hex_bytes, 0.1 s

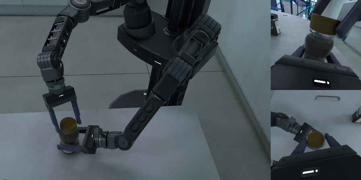R -151 1007 758, 29 85 -44, -84 1 -55, 76. L -174 1108 763, -96 26 14, 15 0 99, 75. Camera 1166, 8 72 69, 99 -11 0

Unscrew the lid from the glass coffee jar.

8017FA80473181696B4ED800800800800800800681
